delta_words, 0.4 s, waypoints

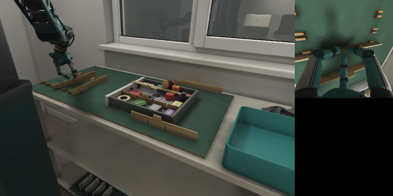R -428 348 1009, 18 94 29, 85 -29 43, 22, tips 0 -20 153, 16 10 152, -17 10 153. Base. Camera 407, 0 43 90, 100 -1 0

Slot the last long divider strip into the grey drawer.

R down 18 tipaway 0 open 1t500500500i500500500m500500500 B500500500
